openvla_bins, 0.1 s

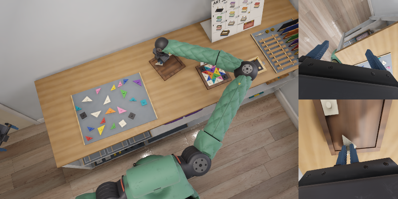R 78 -263 1531, 1 33 94, 69 69 -24, 11. L -744 210 1178, 1 32 95, 34 -89 30, 110. Camera 2222, -1 -32 -95

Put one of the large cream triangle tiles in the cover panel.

131 117 133 128 128 127 0 128 128 128 128 128 128 255
